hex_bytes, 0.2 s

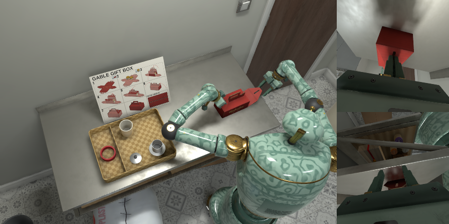R 616 1536 1075, -50 83 -25, 45 -1 -89, 50. L 347 1459 941, 52 82 25, -44 0 90, 3. Base. Camera 1561, 2 86 51, 100 -2 0

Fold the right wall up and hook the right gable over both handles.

8037FB8047FE7EE7FE8BD800800800800800800FFE800800800
